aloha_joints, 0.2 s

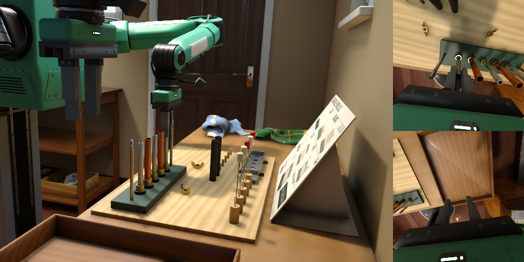R joints 114 80 -101 109 -82 100 -147, 485 -476 294, 0 0 -100, -6 -100 0, 34. L joints 97 21 -104 119 -90 77 -83, 429 17 152, 0 0 -100, 1 -100 0, 12. Torso joints 643. Base. Camera 778 -922 387, -26 94 -22, 96 28 4
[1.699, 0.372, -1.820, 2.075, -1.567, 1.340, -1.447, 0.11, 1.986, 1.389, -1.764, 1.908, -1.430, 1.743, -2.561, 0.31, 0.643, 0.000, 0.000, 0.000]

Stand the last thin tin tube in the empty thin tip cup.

[1.695, 0.378, -1.820, 2.077, -1.571, 1.333, -1.450, 0.21, 1.986, 1.388, -1.764, 1.908, -1.430, 1.743, -2.560, 0.31, 0.643, 0.000, 0.000, -0.001]
